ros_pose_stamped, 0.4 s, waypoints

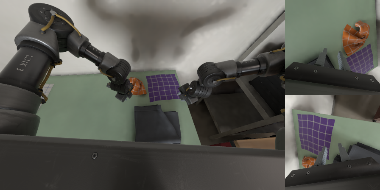R 472 -233 950, 36 5 -93, -80 -50 -34, 36. L 462 124 941, 28 1 -96, 83 -50 24, 36. Base. Head 3 58. Camera 119 4 1514, 53 3 -85, 5 -100 0
right_pose: {position: {x: 0.4716, y: -0.2329, z: 0.9496}, orientation: {x: -0.853, y: 0.487, z: -0.149, w: 0.113}}
right_gripper: {position: 0.0363}
left_pose: {position: {x: 0.4622, y: 0.1244, z: 0.9412}, orientation: {x: 0.857, y: 0.496, z: 0.125, w: 0.068}}
left_gripper: {position: 0.0355}
base: {forward: 0.0000, left: 0.0000, turn_left: 0.000}
head: {pan: 0.051, tilt: 1.012}

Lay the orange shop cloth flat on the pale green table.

right_pose: {position: {x: 0.4831, y: -0.2089, z: 0.9501}, orientation: {x: -0.920, y: 0.353, z: -0.147, w: 0.081}}
left_pose: {position: {x: 0.5026, y: 0.1405, z: 0.9397}, orientation: {x: 0.959, y: 0.269, z: 0.089, w: 0.021}}
base: {forward: 0.0001, left: 0.0000, turn_left: 0.000}
head: {pan: 0.048, tilt: 1.012}
